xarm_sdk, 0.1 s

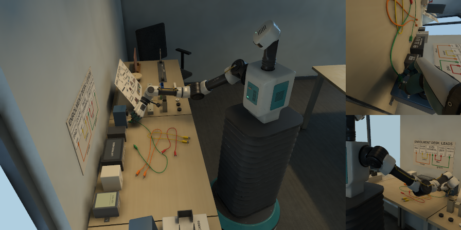R 631 -486 36, 67 -24 -70, 32 95 -2, 4, tips 15 33 124, 16 60 126, 6 45 63, -10 43 56, -22 42 51. Base. Camera 935 886 1048, -33 -75 -58, -91 41 -1
arm.set_servo_cartesian([630.6, -486.1, 35.7, -178.3, 45.7, 162.3])
arm.set_gripper_position(36)
arm.move_thumb(14.9, 33.1, 124.1)
arm.move_index(15.5, 59.7, 125.8)
arm.move_middle(6.1, 44.6, 62.8)
arm.move_ring(-10.0, 43.2, 56.4)
arm.move_little(-22.2, 41.9, 51.4)
base.move(0.0, 0.0, 0.0)

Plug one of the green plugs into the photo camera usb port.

arm.set_servo_cartesian([621.9, -484.1, 35.3, -178.3, 45.7, 162.4])
arm.set_gripper_position(0)
arm.move_thumb(14.9, 40.1, 122.1)
arm.move_index(16.5, 52.7, 123.8)
arm.move_middle(6.1, 45.5, 62.9)
arm.move_ring(-10.1, 43.4, 56.2)
arm.move_little(-21.8, 41.9, 51.4)
base.move(0.0, 0.1, 0.0)
